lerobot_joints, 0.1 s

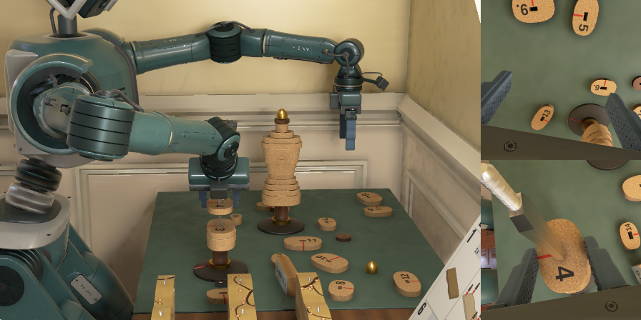R joints 111 72 -124 132 -66 42 135, 329 -146 151, 1 65 -76, 100 -2 0, 50. L joints 100 16 -112 39 -69 86 18, 639 211 181, 0 0 -100, -3 -100 0, 102. Torso joints 345. Base. Camera 317 -1600 644, 4 96 -27, 100 -4 0
{"right_j1.pos": 110.6, "right_j2.pos": 71.6, "right_j3.pos": -124.2, "right_j4.pos": 131.8, "right_j5.pos": -66.3, "right_j6.pos": 42.1, "right_j7.pos": 134.6, "right_grip.pos": 46, "left_j1.pos": 99.7, "left_j2.pos": 15.8, "left_j3.pos": -111.9, "left_j4.pos": 38.5, "left_j5.pos": -69.4, "left_j6.pos": 85.6, "left_j7.pos": 18.2, "left_grip.pos": 93, "t1.pos": 344.9, "forward.pos": 0.0, "left.pos": 0.0, "turn_left.pos": 0.0}

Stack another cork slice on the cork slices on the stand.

{"right_j1.pos": 105.8, "right_j2.pos": 70.5, "right_j3.pos": -124.9, "right_j4.pos": 130.7, "right_j5.pos": -69.7, "right_j6.pos": 38.7, "right_j7.pos": 133.6, "right_grip.pos": 44, "left_j1.pos": 99.8, "left_j2.pos": 15.9, "left_j3.pos": -111.9, "left_j4.pos": 38.6, "left_j5.pos": -69.4, "left_j6.pos": 85.6, "left_j7.pos": 18.3, "left_grip.pos": 93, "t1.pos": 345.2, "forward.pos": -0.1, "left.pos": 0.0, "turn_left.pos": 0.0}
